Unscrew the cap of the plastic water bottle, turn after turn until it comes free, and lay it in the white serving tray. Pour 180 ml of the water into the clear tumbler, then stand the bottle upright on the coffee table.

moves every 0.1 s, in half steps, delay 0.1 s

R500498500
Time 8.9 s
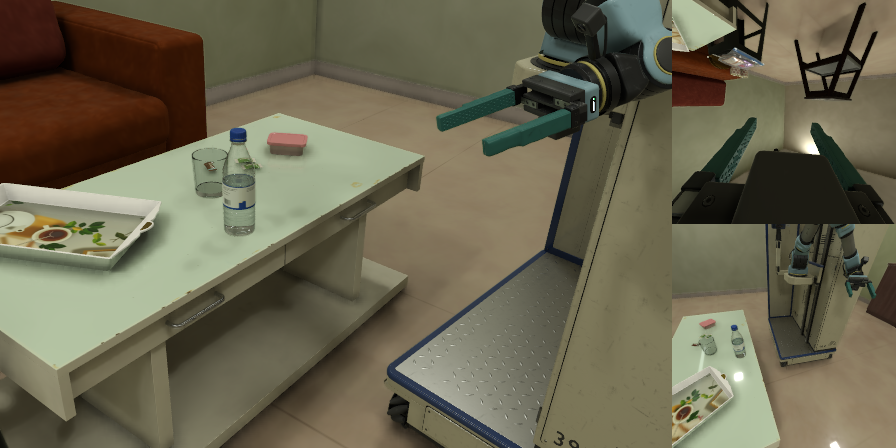C528 R537557414411525463537494407080e549474479

R500500500
R497502499499500498500
R491506496500498496500
R483510492500498496500e498496508
R478514488500498493500e500496507
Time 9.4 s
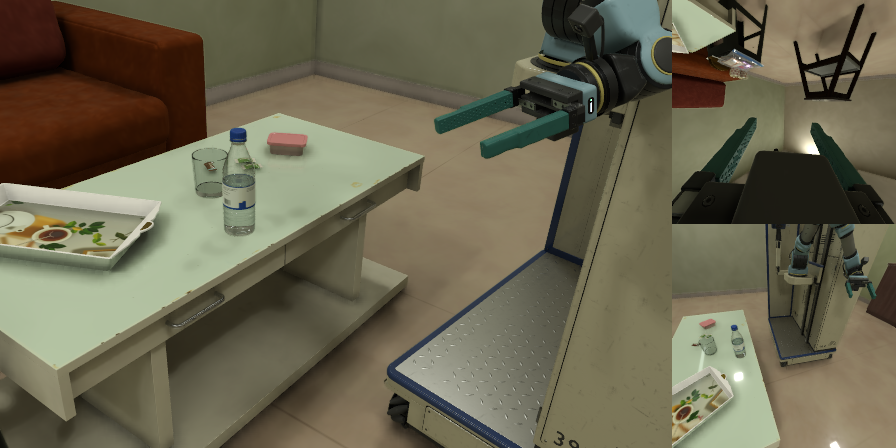C528 R535558413412527462537493408080e548474480

R472520485501498490500e495496510
R465522484500496488500e492496517
R459526483499494487500e489494521
R453526482499494484500e489492523
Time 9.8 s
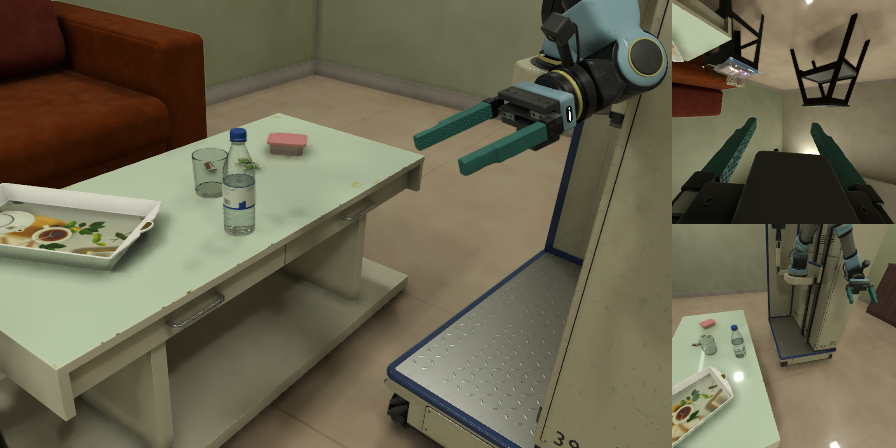C528 R528563410415533460539490408080e547473483

R446526481499494484500e490492525
R442528482499492484500e489492528
R435528486500490481500e488492531
R432526492502488480500e489488535
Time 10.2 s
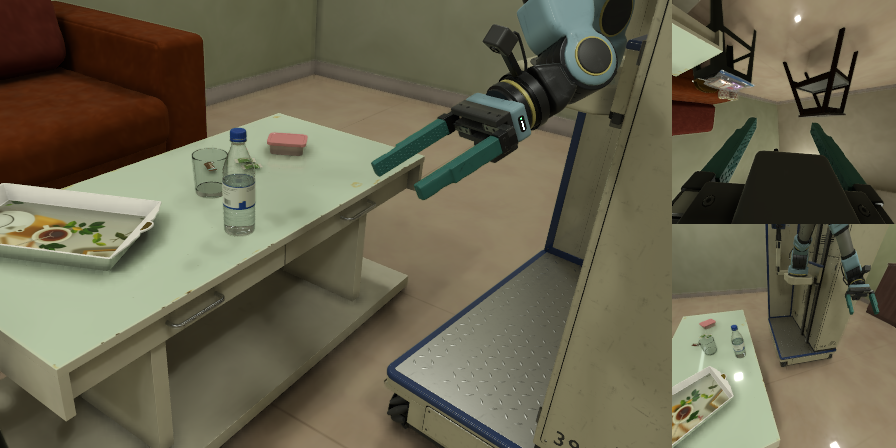C528 R514570405423545455543484411080e544472488

R426524498502488480500e489490535
R426522506503488482500e489490535
R424520514505488481500e490490537
R424518526505486481500e489490540
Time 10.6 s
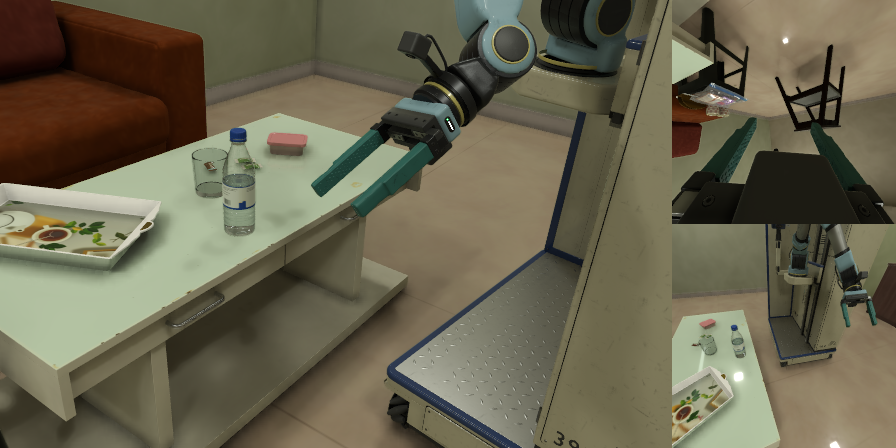C528 R499574406432555450547481414080e542470496

R423514538506486480500e490490541
R427512549509486480500e493488542
R430508562509486480500e495490541
R436506575512486481500e496490540
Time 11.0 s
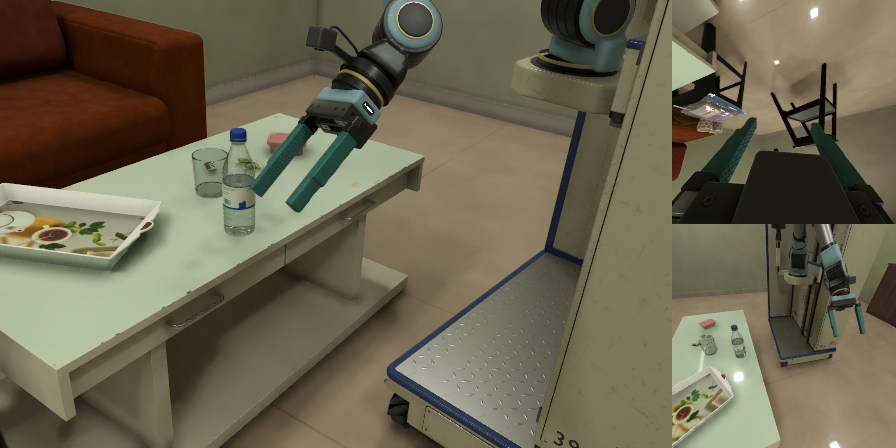C528 R481578417449568447554477419080e540468505

R440504589514488480500
R446502599515490479500
R452498609517490478500
R458494622518492480500e501490537
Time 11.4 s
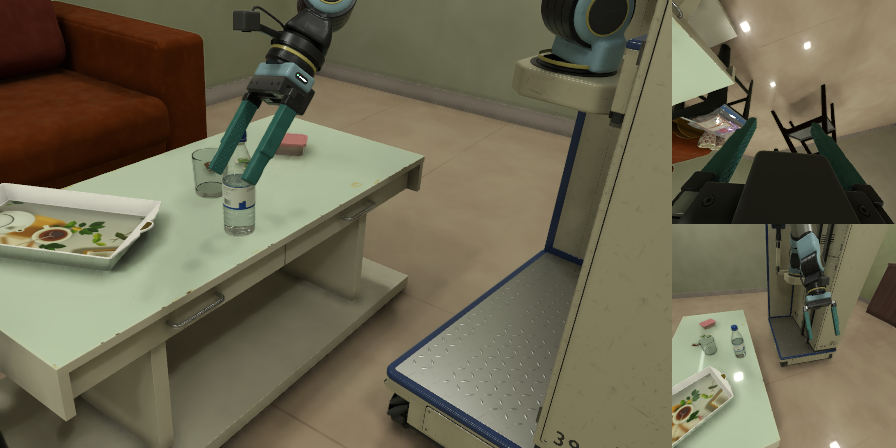C528 R470578436462579451556478421080e540465513

R462492633519494481500
R465494646521496480500
R469490653523496481500
R474488664525498483500e499496533
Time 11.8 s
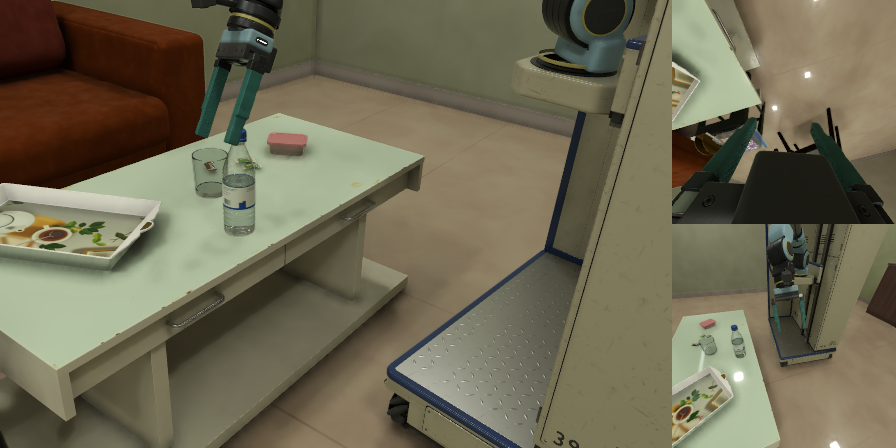C528 R461577471478591464557482420080e540464521

R480486670526498484500e499498536
R487484677527500483500e498500534
R494482670527502483500
R500482660525504487500
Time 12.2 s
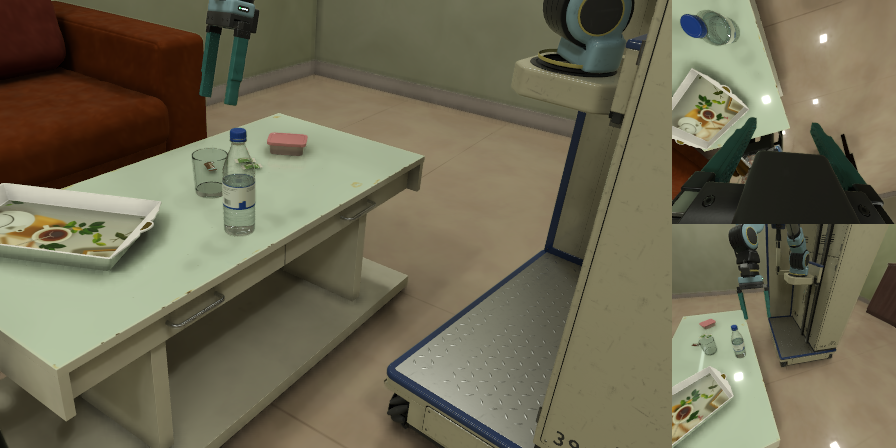C528 R458573508490598483555491417080e540463529

R504482641523504488500
R509480621519504488500
R511484594515502491500
R509488567512502493500
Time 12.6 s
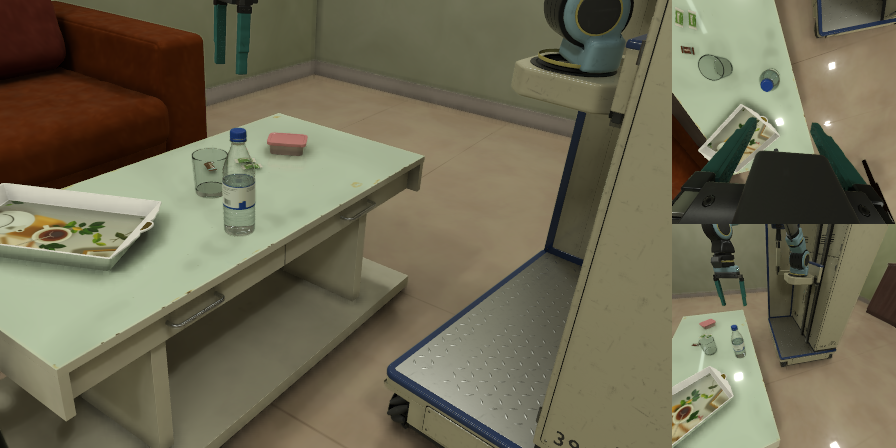C528 R460569535498600497552498415080e540463533

R506492536507502496500
R504496514
hold
R500498500
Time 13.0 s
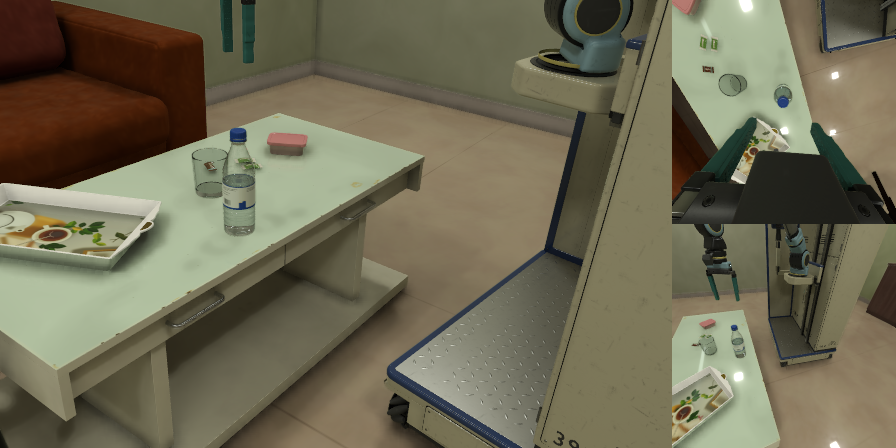C528 R460569540500600500551500414080e540463534

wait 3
R502498499
hold
R502498499
R502498499
hold
hold
R500502500
R500512500e500514504
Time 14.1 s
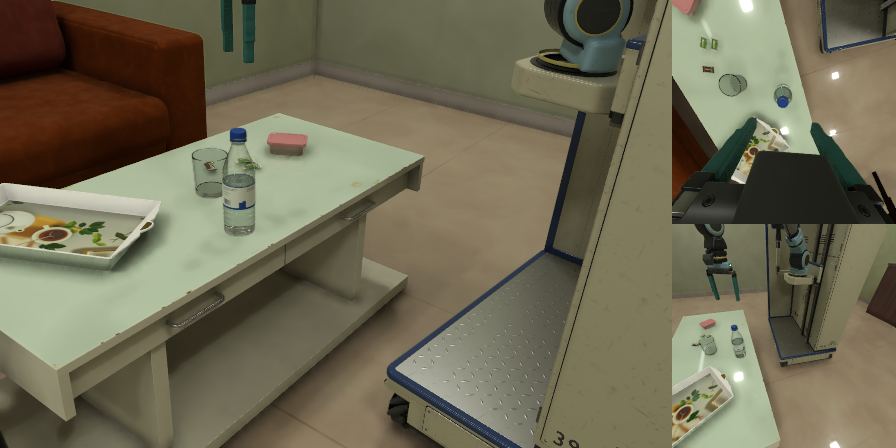C528 R460569540500600500551500414080e540463534

R500526500e500530504
R502540499e498542501
R502550499e497546499
R501550502e497546499
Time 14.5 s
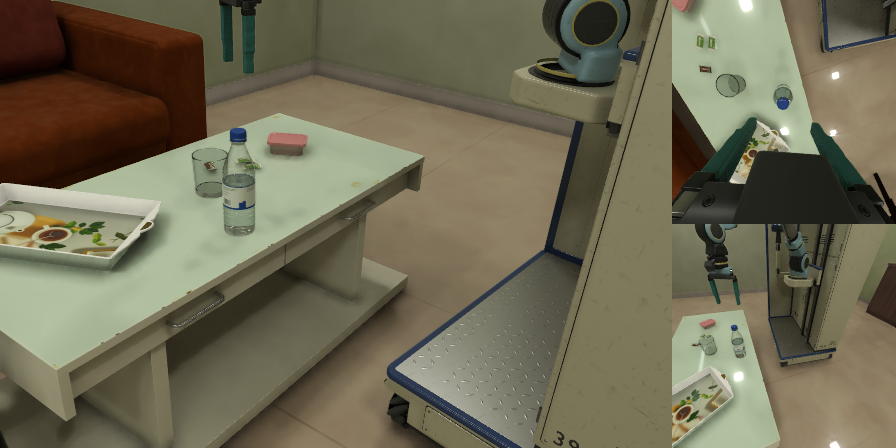C528 R460576540500600500551500414080e540472534

R501542502e498542501
R500536500e500538500
R502536499e500540500
R502536499e500540500
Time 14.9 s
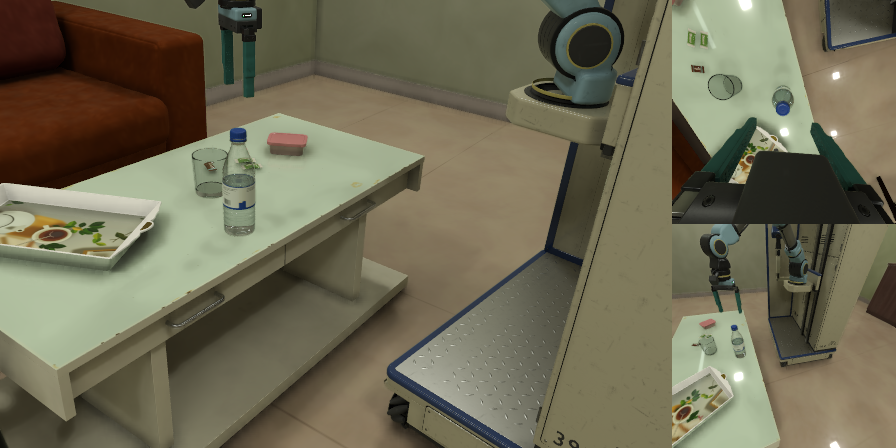C528 R460586540500600500551500414080e539481534

R500536500e500540500
R500530500e503538501
R500516500e504528500
Re503510501
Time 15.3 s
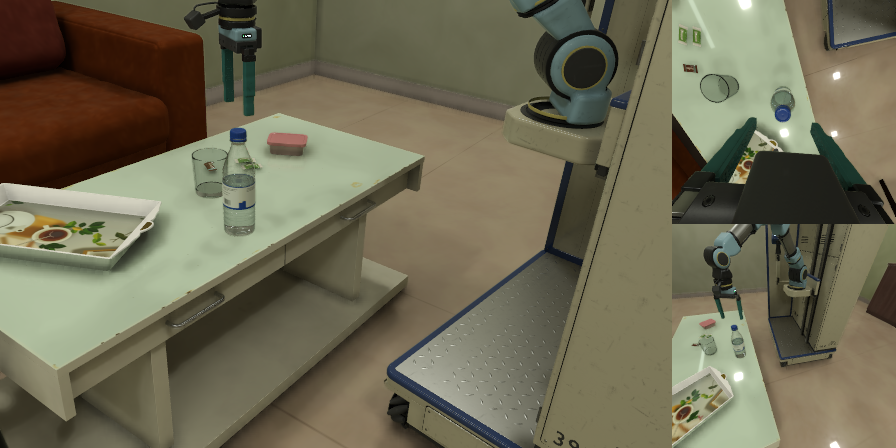C528 R460593540500600500551500414080e540488534

hold
hold
hold
R503502501500500500491
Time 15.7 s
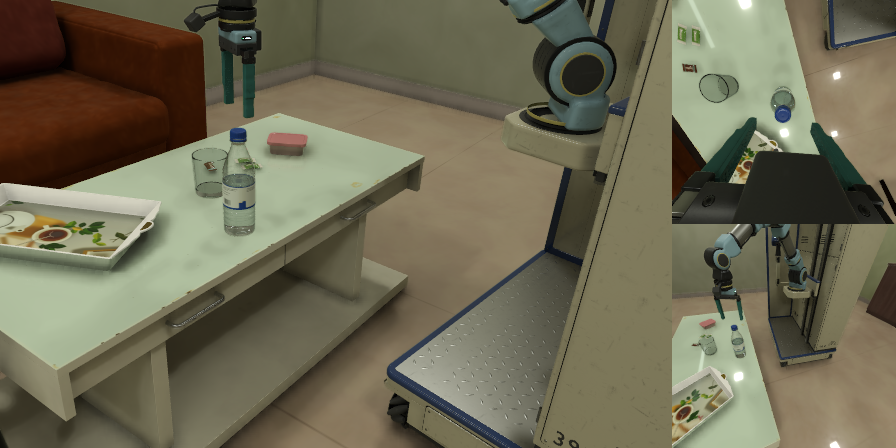C528 R460593540500600500551500414080e540488534

R503506501
R501514502500500500477
R498526501
R498534501500500500486
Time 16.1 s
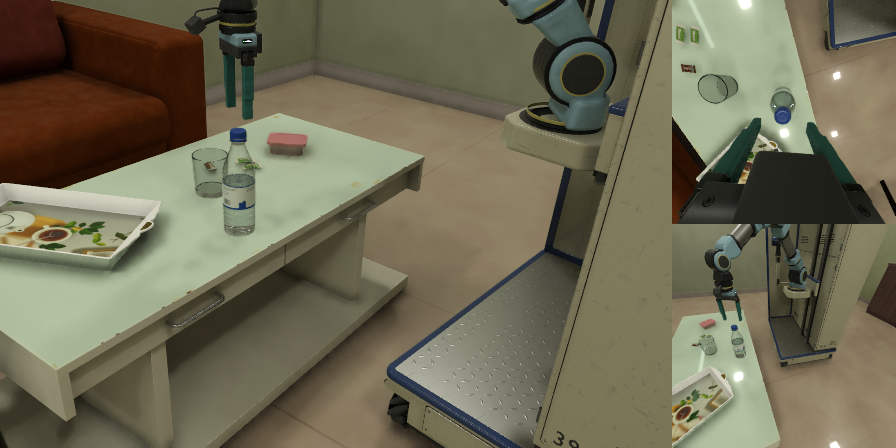C528 R460597540500600500551500414053e539490534

R500534500
R501530502
R500524500
R502522499
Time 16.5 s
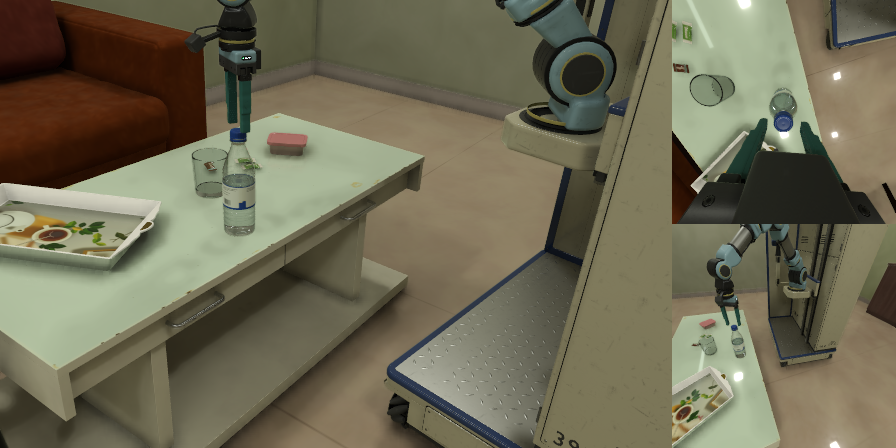C528 R460603541500600500551500414048e536492534

R502516499
R500510500
hold
hold
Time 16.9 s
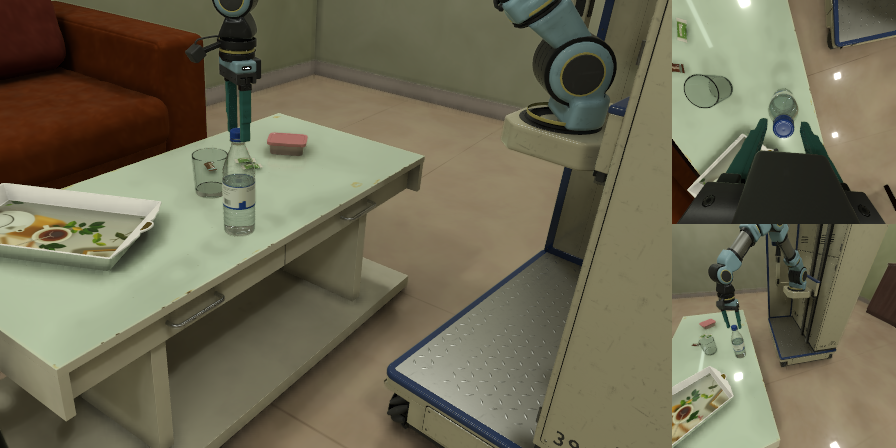C528 R460607540500600500551500414048e535493534

R500498500500500500460
R503498501500500500460
R503498501500500500460
R500498500500500500464
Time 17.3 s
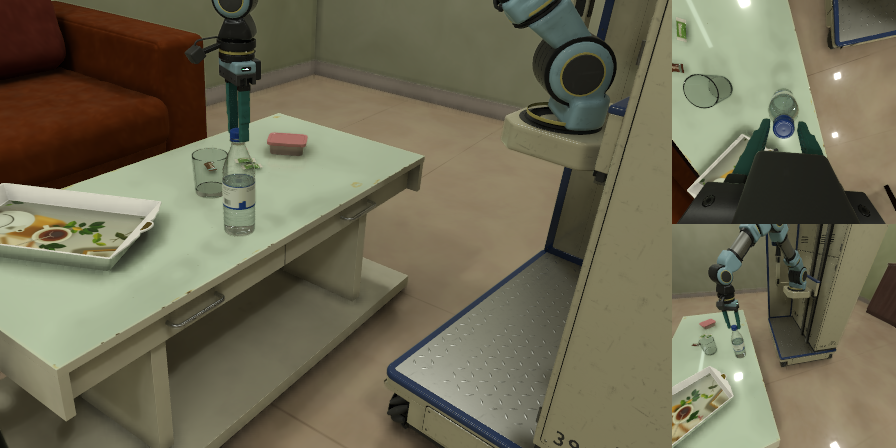C528 R460607540500600500552500414032e535493534

hold
hold
hold
hold
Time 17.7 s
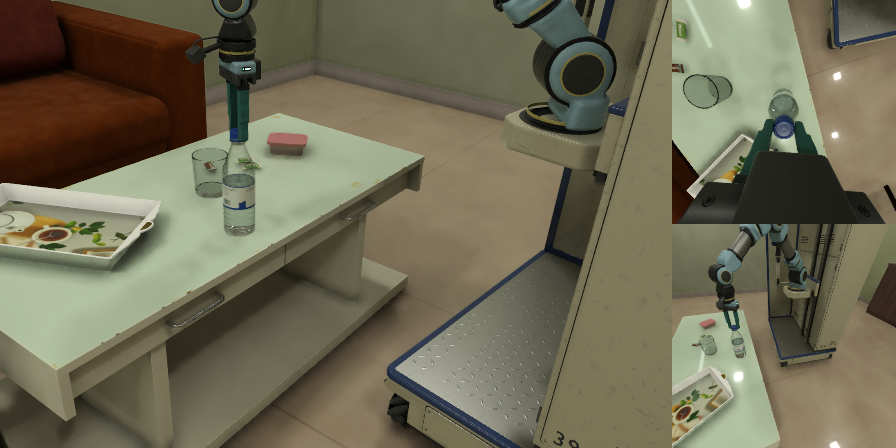C528 R460607540500600500551500414031e535493534

R500502500
R500508500
R502514499
R503518501
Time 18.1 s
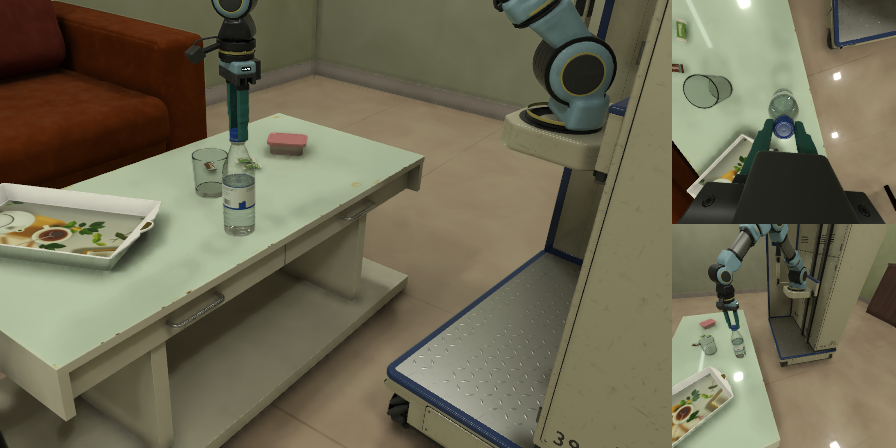C528 R460607540500600500552500414031e535494534

R502522499501490502500
R502526499501474502500
R502526499500458500500
R504526500500444500500
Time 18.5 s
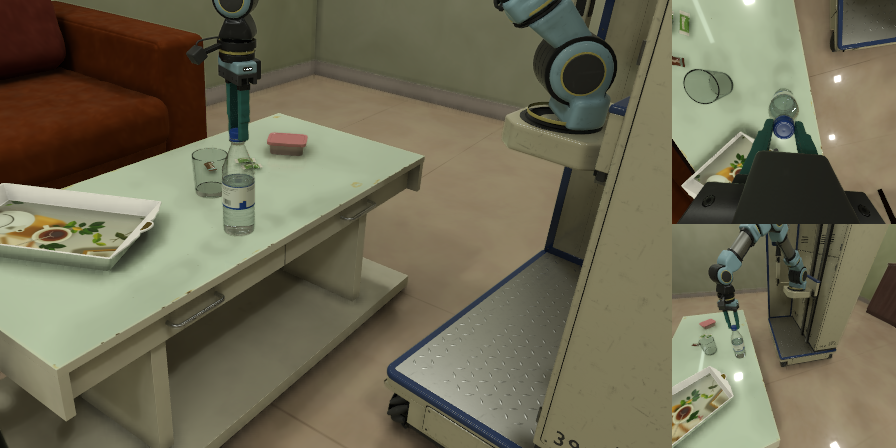C528 R460607540500600500562500422031e535494536

R506526501500432500500
R506528501500424500500
R504528502500438500500
R504528502500468500500
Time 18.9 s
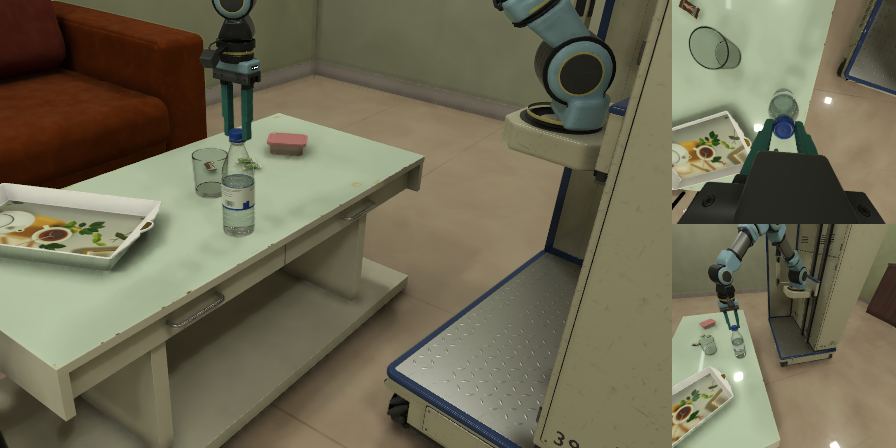C528 R460607540500600500593500464031e535494540

hold
hold
R504528502501492502500
R504520502501460502500
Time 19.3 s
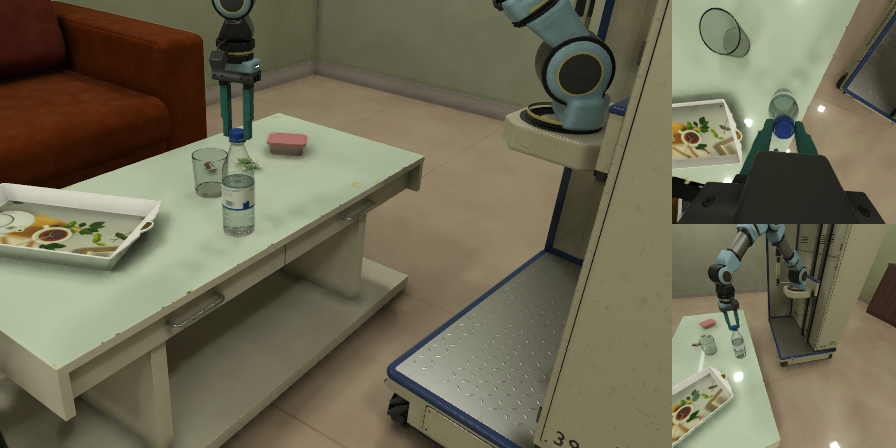C528 R460607540500600500595500468031e535494540

R504516502498428501500
R504512502498414501500
R503510501498410501500
R502510499498408501500
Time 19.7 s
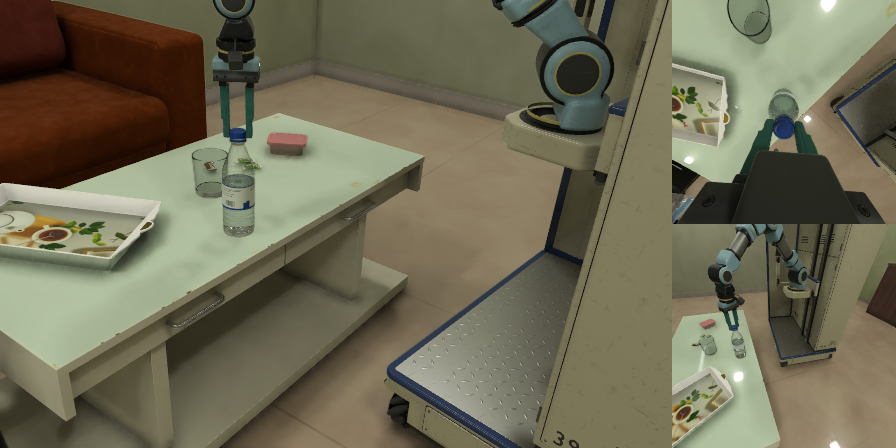C528 R460607540500600500598500519031e535494545

R502510499498410501500
R502510499498410501500
R504508500497408499500
R504508500497410499500
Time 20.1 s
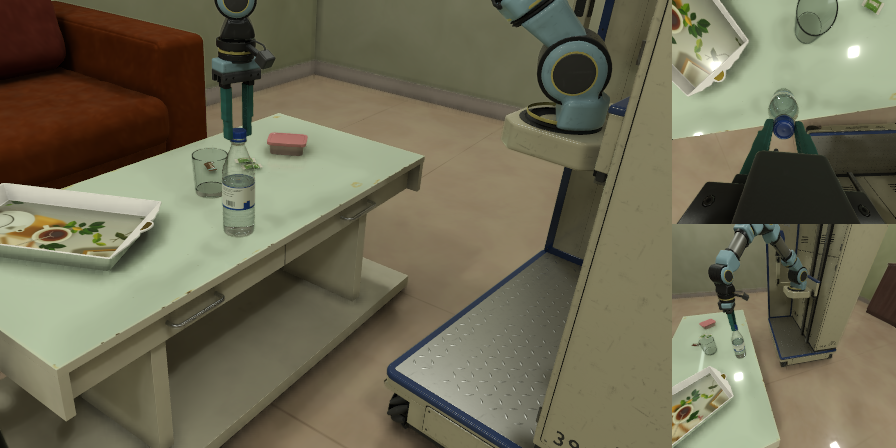C528 R460606540500600501558500582031e536496551

R503510501497410499500
R503508501497410499500
R503508501497410499500
R503510501497410499500
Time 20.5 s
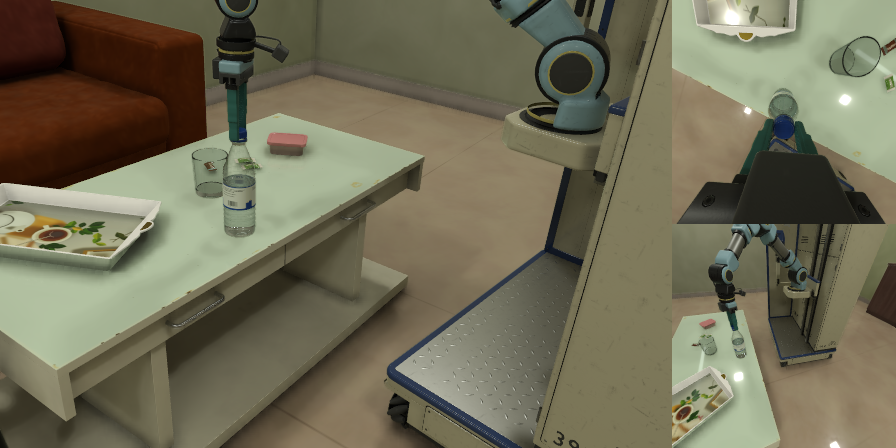C528 R460606540500600500503500600031e536497557

R503510501499410498500
R503510501499410498500
R503508501499410498500
R503510501499408498500
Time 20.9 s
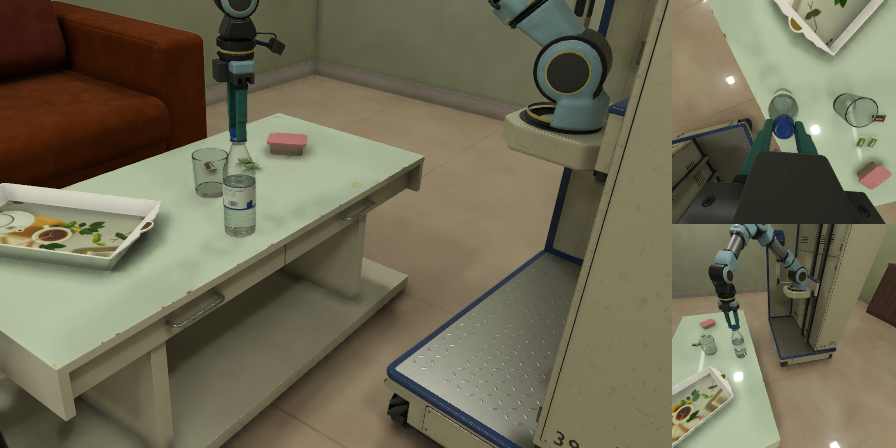C528 R460606540500600500434500575031e536500563

R503510501499410498500
R504508502499408498500
R504508502499410498500
R501508502500410500500
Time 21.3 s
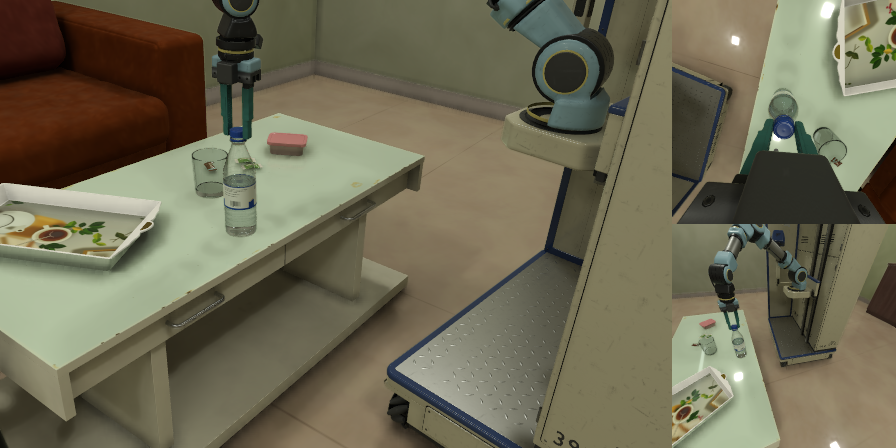C528 R460606540500600500401500517031e536504568

R501510502500410500500
R501510502500410500500
R501508502500410500500
R501508502500408500500
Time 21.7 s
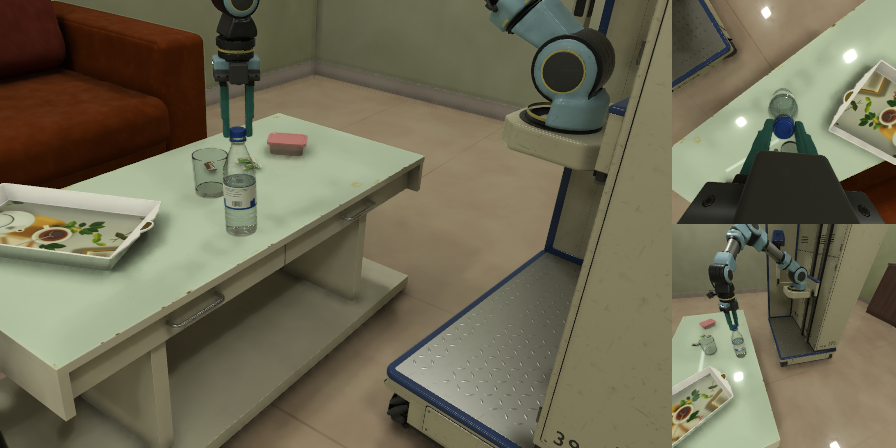C528 R460606540501600500412501452031e535508573

R501508502500408500500
R501510502498410501500
R500510500498428501500
R502510499501462502500
